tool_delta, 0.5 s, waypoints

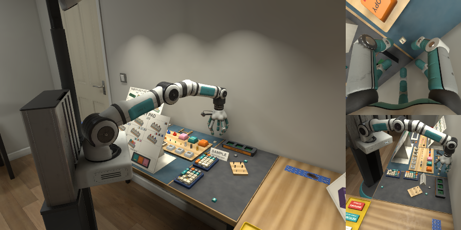R 277 562 1234, 0 100 0, 78 0 62, 64, tips 0 -45 147, 37 -12 147, 22 30 147, -22 31 147, -35 -11 147. Base. Camera 644, -1 34 94, 100 2 0

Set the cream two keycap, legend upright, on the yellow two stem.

R501496502500500492485t500510500i493502499m497497499r503495499l505501499 B500499500
